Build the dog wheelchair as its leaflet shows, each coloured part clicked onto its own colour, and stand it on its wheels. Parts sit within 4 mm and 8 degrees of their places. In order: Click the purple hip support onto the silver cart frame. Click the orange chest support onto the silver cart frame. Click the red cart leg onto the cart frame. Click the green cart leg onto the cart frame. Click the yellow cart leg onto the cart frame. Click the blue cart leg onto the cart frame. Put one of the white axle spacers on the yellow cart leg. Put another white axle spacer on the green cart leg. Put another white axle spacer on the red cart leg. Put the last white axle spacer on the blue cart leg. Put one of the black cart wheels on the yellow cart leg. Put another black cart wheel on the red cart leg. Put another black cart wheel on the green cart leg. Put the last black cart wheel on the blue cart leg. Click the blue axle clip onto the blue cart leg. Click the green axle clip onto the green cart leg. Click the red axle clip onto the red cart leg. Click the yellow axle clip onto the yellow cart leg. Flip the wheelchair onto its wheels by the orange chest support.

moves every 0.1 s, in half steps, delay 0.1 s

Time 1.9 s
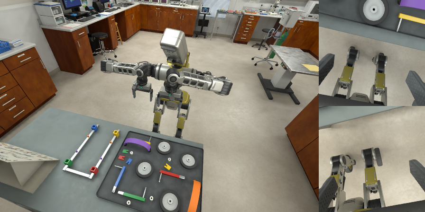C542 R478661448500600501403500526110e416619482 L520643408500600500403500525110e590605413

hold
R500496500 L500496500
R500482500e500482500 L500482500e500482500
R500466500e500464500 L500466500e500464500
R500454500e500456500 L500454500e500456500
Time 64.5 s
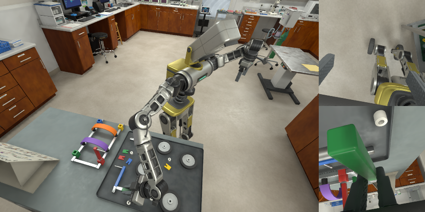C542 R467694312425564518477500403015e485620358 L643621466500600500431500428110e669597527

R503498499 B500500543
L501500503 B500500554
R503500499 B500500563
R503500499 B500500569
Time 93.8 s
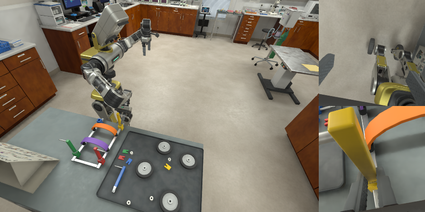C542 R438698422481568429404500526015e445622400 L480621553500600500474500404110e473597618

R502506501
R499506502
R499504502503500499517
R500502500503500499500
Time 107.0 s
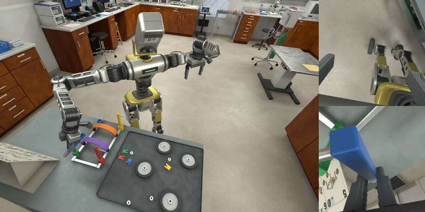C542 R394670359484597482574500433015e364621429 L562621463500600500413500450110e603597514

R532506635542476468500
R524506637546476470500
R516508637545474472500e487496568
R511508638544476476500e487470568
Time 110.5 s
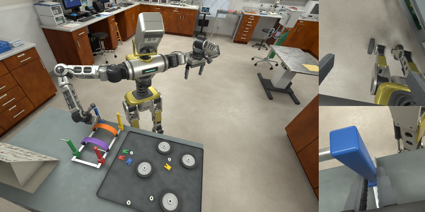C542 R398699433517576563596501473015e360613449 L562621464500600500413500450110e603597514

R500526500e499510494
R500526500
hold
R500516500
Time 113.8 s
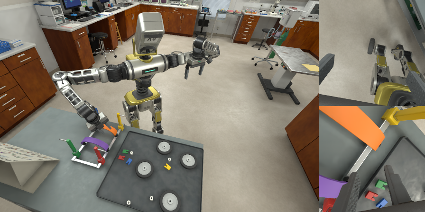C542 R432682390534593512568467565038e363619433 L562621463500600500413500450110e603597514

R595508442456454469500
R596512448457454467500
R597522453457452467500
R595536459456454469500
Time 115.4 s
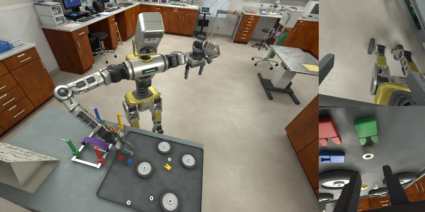C542 R466706372567574494508500600034e380621403 L562621463500600500413500450110e603597514

R499538502
R498526499
R498512499
hold
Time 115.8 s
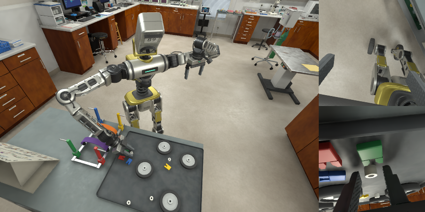C542 R466712372567574494508500600034e382623401 L562621463500600500413500450110e603597514

hold
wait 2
R500500500500500500466
hold
hold
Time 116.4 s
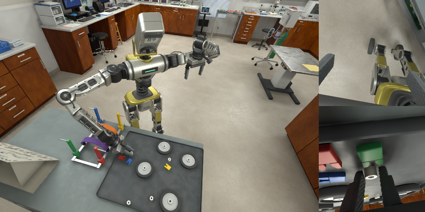C542 R466712372567574494508500600017e382623401 L562621463500600500413500450110e603597514

hold
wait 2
R500486500
R505468503503500499500
R520454520514494504500
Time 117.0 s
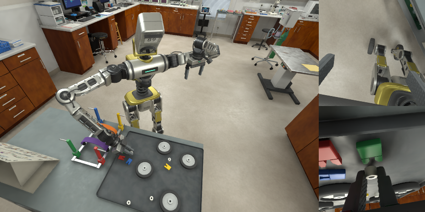C542 R467709373567574495508500600017e381622402 L562621463500600500413500450110e603597514

R538448544528488508500
R552450571543482518500
R556454593554476527500
R541456598554474537500
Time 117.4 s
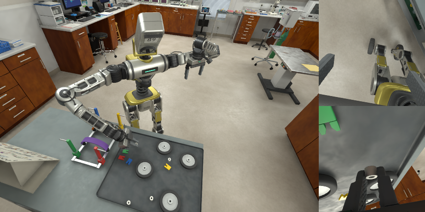C542 R477698387555579526498470596017e388619395 L562621463500600500413500450110e603597514

R520454594549474546500
R499448583539474554500e584464452 Le500500500
R482444569529474562500
R466442552522474566500
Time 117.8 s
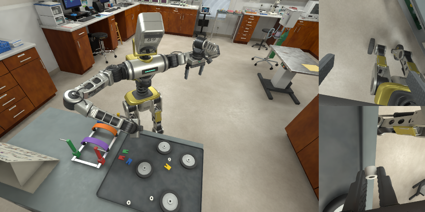C542 R478687405515581557499442582017e405612385 L562621463500600500413500450110e603597514

R456440538513476568500
R450436525503478569500
R447434516496478569500
R449436505488480566500e573450497
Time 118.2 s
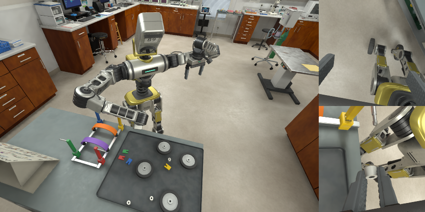C542 R467673412465573559515443581017e422602381 L562621463500600500413500450110e603597514

R454442497486482558500e563452502
R462460497487488542500
R472480499491492525500
R484492499497496512500
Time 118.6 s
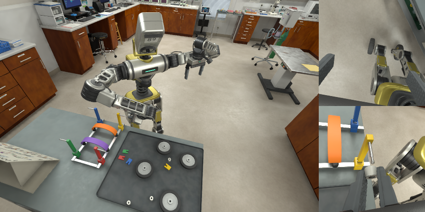C542 R459664411437561547524457587017e431595382 L562621463500600500413500450110e603597514

hold
hold
hold
R499514509
R496526517
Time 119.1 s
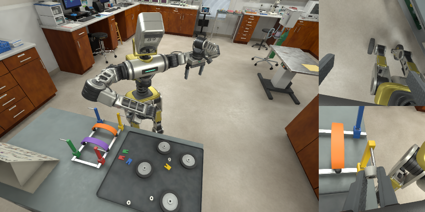C542 R459664411436561547524458587017e432595382 L562621463500600500413500450110e603597514

R496538521
R498546525
R498544525
R497534519
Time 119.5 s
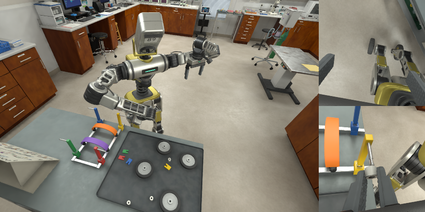C542 R458674417435560547524458587017e434600380 L562621463500600500413500450110e603597514

R494522513
R492514509e492514497
R491506506e485516497
R491500503e482514498
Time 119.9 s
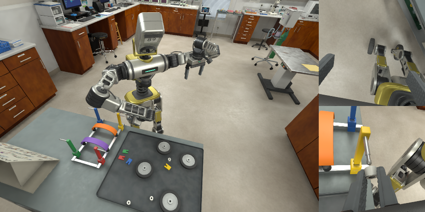C542 R456677419436560547524458587017e433604380 L562621463500600500413500450110e603597514

R492500502
R491500503500498500500
R491500503
R492502502
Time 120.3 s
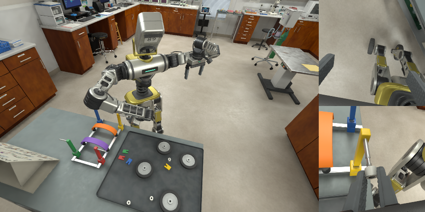C542 R454677420435560546523458588017e431605380 L562621463500600500413500450110e603597514

R494502501
R493504503
R492502502
R489502502
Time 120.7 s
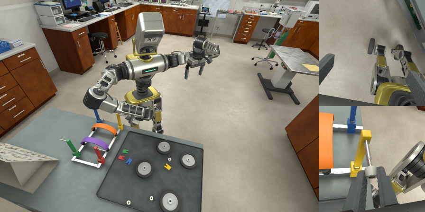C542 R453677420435560546524458588017e430605380 L562621463500600500413500450110e603597514

R478502505
R466502509
R459502509e455508504
R461502508e452516505
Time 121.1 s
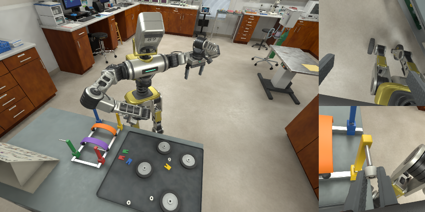C542 R448677421435561546523458588017e424605380 L562621463500600500413500450110e603597514

R471502508e463518505
R482502505e479508503
R492502502
hold
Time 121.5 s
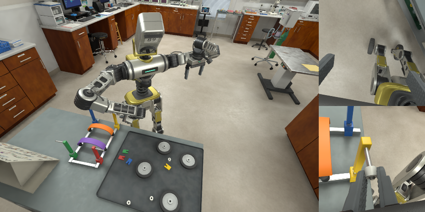C542 R443677423435560546523458588017e419607381 L562621463500600500413500450110e603597514

hold
hold
R500502500500494500500
R499502502500488500500
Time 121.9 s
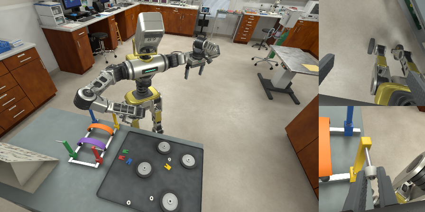C542 R443677423434560545522458588017e419607381 L562621463500600500413500450110e603597514

R494502501498490499500
R491502503
R492502502
hold
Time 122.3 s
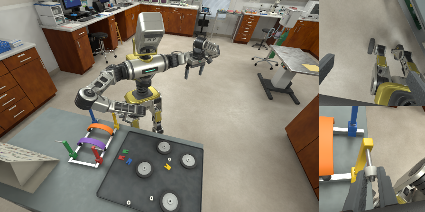C542 R442677423433561542518458589017e420607381 L562621463500600500413500450110e603597514

hold
R500502500500500500511
hold
hold
hold
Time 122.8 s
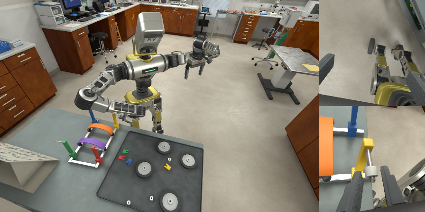C542 R442677423432561542518458589028e420607381 L562621463500600500413500450110e603597514

hold
R508500498
R518500498
R520500499
R516500498
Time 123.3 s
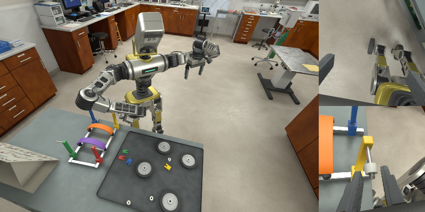C542 R444677423432561542518458589028e423607380 L562621463500600500413500450110e603597514

R508500498
hold
hold
R500500500500500500485
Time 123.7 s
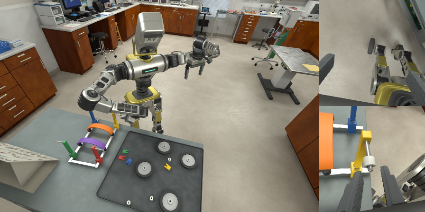C542 R446677422432561542518458589028e424607380 L562621463500600500413500450110e603597514

hold
hold
hold
R497500501
R486500503
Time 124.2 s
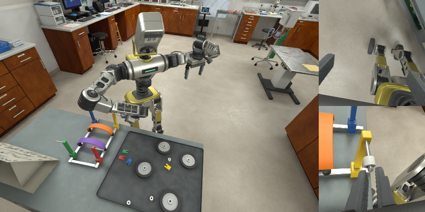C542 R445677423432561542518458589013e424607380 L562621463500600500413500450110e603597514

R473500504
R468500505
R468500505
R475500505
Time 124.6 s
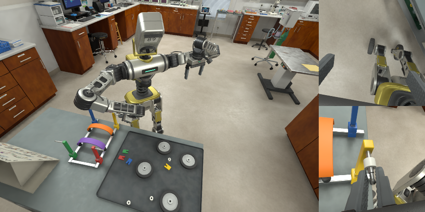C542 R439677424433561542518458589013e417607381 L562621463500600500413500450110e603597514

R485500505
R494500501
hold
hold
hold
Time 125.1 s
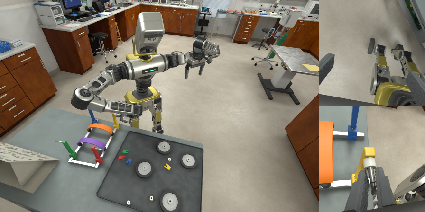C542 R437677424432561542518458589013e415607382 L562621463500600500413500450110e603597514

R499500502500500500521
hold
hold
hold
R506494494
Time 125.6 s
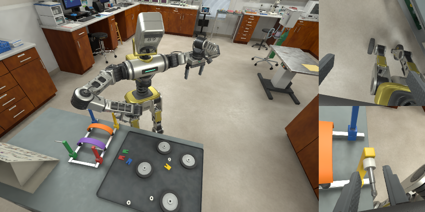C542 R437677424432561542518458589034e415607382 L562621463500600500413500450110e603597514

R518484488
R535482472495504497500
R552488453484514495500e517476499
R561508432470528490504e509478501
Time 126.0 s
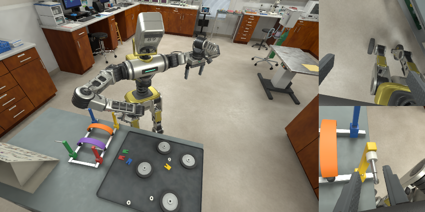C542 R444674418436564542521463590034e418604381 L562621463500600500413500450110e603597514

R560534415458540485500e498486503
R557552401450546482500e482510502
R553556392446548480500e477524502
R550554385446548480500e487516501
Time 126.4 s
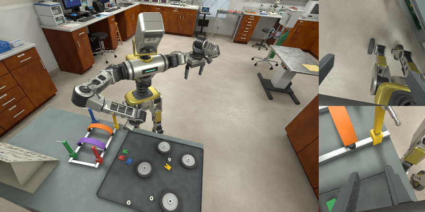C542 R457684397458584533548490587038e415605382 L562621463500600500413500450110e603597514

R548550378446548480500
R545546372445548481500
R539540366445548481500
R534534362446546480500
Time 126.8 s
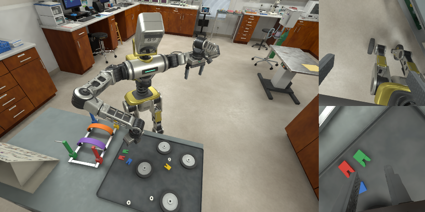C542 R466693370478597508576512564038e416607382 L562621463500600500413500450110e603597514

R529528359446546480500
R523522360446546480500
R517516359445548481500
R508512358445548481500
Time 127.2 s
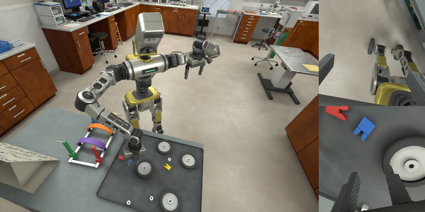C542 R471698339488596475595518526038e420611380 L562621463500600500413500450110e603597514

R503508359446548480500
R497504367446546480500
R493504379450542482500
R491506404459534486500
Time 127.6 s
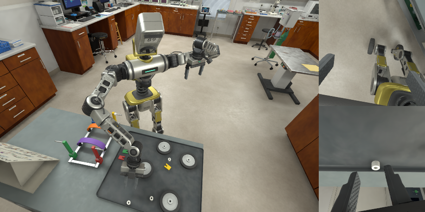C542 R471699310486582444599507487038e428618379 L562621463500600500413500450110e603597514

R491510437470524490500
R495510468484514495500
R498508489494504498500
hold
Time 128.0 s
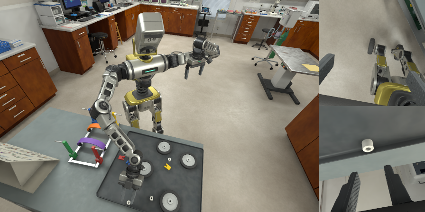C542 R469701301483574435597500474038e433623379 L562621463500600500413500450110e603597514

hold
hold
R499510502500500500484
R501520503
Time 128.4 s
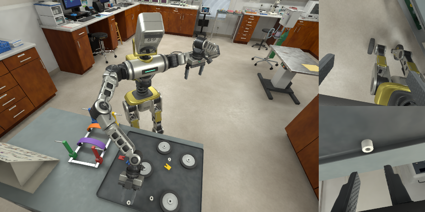C542 R469701301483574435597500475033e433624379 L562621463500600500413500450110e603597514

R503526502
R502524501
R502514501
hold
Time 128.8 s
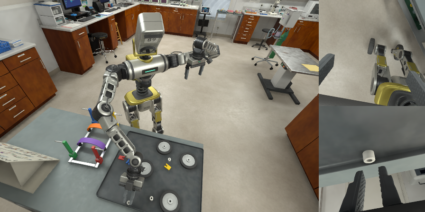C542 R470706302483574435597500475022e435627380 L562621463500600500413500450110e603597514

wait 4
R500498500
hold
hold
hold
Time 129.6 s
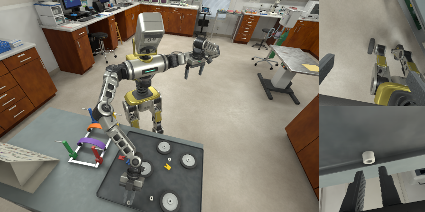C542 R470706302483574435597500475022e435627380 L562621463500600500413500450110e603597514

R501514498
R501526498
R500530500
R500524500
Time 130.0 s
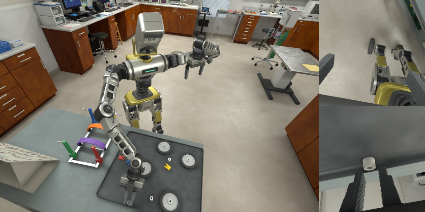C542 R470710302483574435597500475022e437630380 L562621463500600500413500450110e603597514

R500514500
hold
hold
R500500500500500500478
hold
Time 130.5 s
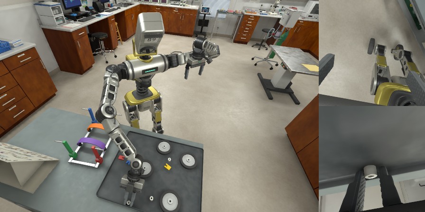C542 R470712302483574435597500475022e438631381 L562621463500600500413500450110e603597514

hold
hold
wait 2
R500486500
R498466499
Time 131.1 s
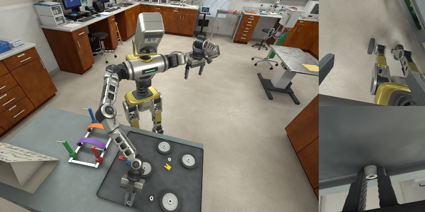C542 R470711302483574435597500475017e437630380 L562621463500600500413500450110e603597514

R493436503501502498500
R485414512502504494500
R459404526505508484500e412426500
R435406541508512477500
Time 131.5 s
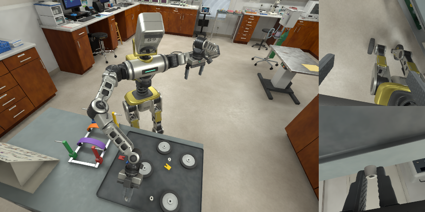C542 R466694304485576437596495472017e425618380 L562621463500600500413500450110e603597514

R415420555512516470500
R406434561514520466500
R399446564514520464500
R395456568515520462500
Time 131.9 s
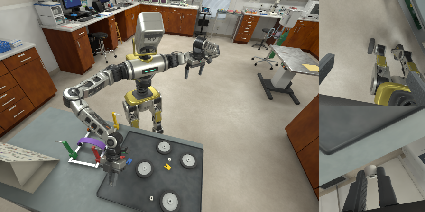C542 R446678317497583445587475458017e394611391 L562621463500600500413500450110e603597514

R393462569516522460500
R393466569516522460500
R393472569514522459500
R391476570514522459500e430548624
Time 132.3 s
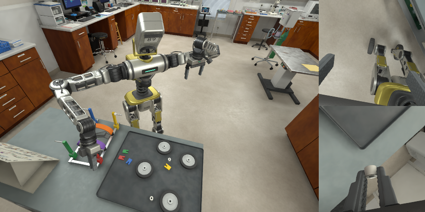C542 R420670334517587454566455440017e371616414 L562621463500600500413500450110e603597514

R391478570516522460500
R392484571517522459500
R388486570516522460500
R388484570514522459500e490546593
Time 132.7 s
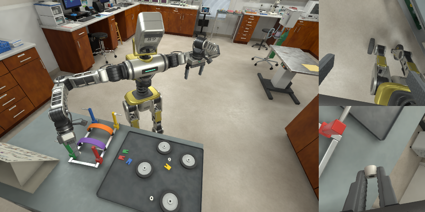C542 R397666349536584459540446426017e362627439 L562621463500600500413500450110e603597514

R389486569515522458500e498540577
R391490570517522459500e502530563
R391492570517522459500e505522548
R392492568515524458500e504516534
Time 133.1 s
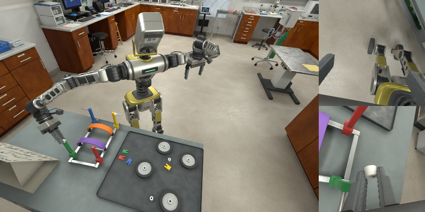C542 R373663364555573460509447415017e362634454 L562621463500600500413500450110e603597514

R397496564514522459500e502508518
R407502559514520464500e500502504
R434506543511516472500e499500497
R464510527509510482500e499500494
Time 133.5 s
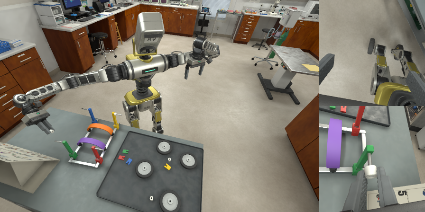C542 R357663375566562458486455412017e363636457 L562621463500600500413500450110e603597514

R485508512505504492500
hold
hold
R504512491
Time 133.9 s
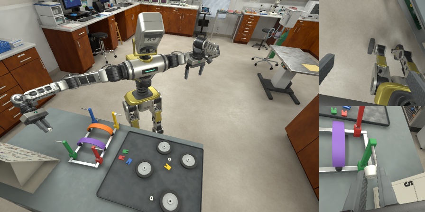C542 R355664377568560458483457411017e363636456 L562621463500600500413500450110e603597514

R506526483
R509538475500498500500
R508544472
R508540472
